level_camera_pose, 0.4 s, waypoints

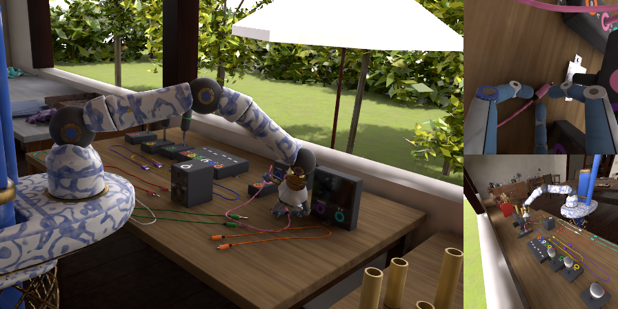R 204 604 1322, -3 84 54, 83 -28 48, 27, tips 0 -21 133, 19 11 132, -19 11 133. Base. Camera 1376, 1 31 95, 100 -5 0
R551651581497584554583472548027t500500500i500500500m500500500 B500500500

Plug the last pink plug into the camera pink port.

R551653581497584554583472548028t500499500
